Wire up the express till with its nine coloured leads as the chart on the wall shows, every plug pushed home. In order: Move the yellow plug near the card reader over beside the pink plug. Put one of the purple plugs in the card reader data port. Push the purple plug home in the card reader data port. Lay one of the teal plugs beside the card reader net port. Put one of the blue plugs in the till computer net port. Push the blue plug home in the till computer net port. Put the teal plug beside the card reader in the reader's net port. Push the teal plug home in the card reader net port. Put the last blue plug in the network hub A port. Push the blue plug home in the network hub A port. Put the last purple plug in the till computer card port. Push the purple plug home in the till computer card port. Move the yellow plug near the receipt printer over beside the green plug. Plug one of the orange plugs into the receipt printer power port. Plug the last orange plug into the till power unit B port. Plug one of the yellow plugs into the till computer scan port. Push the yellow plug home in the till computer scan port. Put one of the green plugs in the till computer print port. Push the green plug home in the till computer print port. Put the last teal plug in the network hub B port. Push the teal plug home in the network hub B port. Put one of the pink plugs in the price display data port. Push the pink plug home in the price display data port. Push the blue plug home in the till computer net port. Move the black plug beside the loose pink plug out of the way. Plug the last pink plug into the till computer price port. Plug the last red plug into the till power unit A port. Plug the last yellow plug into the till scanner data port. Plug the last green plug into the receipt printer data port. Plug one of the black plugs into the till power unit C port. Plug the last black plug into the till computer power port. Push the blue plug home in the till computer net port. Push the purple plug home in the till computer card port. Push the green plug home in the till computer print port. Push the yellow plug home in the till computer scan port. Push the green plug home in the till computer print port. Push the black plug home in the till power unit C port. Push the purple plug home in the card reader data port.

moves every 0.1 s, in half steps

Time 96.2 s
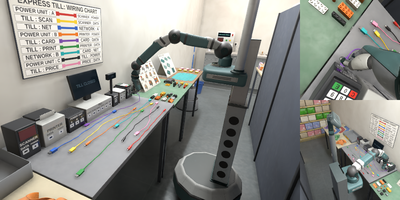C521 R467623613444577531566564461000t549553615i521549622m505536570e543509592

R490500502498498490500
hold
R492502502
R492502502
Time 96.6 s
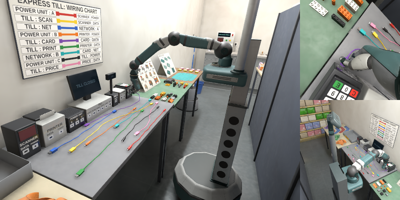C521 R467623613448580530569560460000t550553615i521549621m505536570e543512592

hold
R493500504
R493500506
R491504506
